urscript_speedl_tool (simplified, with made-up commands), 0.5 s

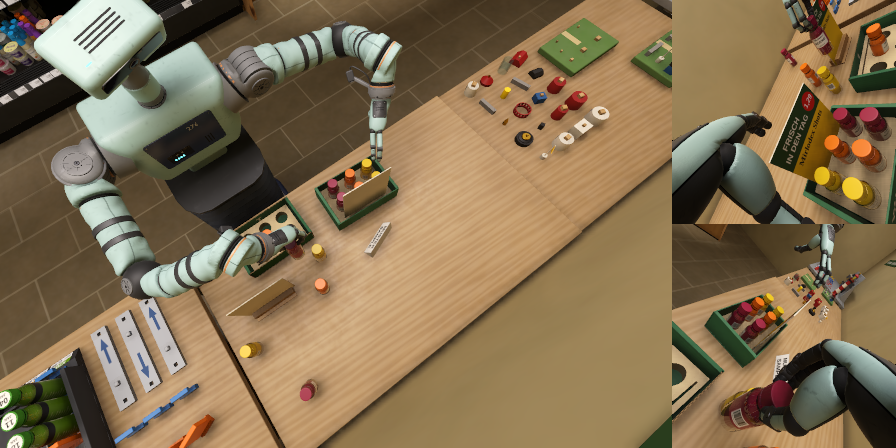R -161 732 200, 1 100 -1, 82 -1 57, 23, tips 13 20 104, 17 56 105, 3 56 105. L 61 713 489, 0 100 0, 0 0 100, 81, tips 13 31 89, 18 -110 90, 3 -111 91. Base. Camera 956, -6 95 32, 100 6 0

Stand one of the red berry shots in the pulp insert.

right: speedl(in_tool([0.194, -0.128, 0.000, 0.00, -0.01, -1.06]), a=5)
right: rq_move(229)
right: set_thumb([0.000, 0.000, 0.000])
right: set_index([0.000, 0.000, 0.000])
right: set_middle([0.000, 0.000, 0.000])
left: speedl(in_tool([0.000, 0.000, 0.000, 0.00, 0.00, 0.00]), a=5)
left: rq_move(0)
left: set_thumb([0.000, 0.000, 0.000])
left: set_index([0.000, 0.000, 0.000])
left: set_middle([0.000, 0.000, 0.000])
set_base([0.000, 0.000, 0.000])
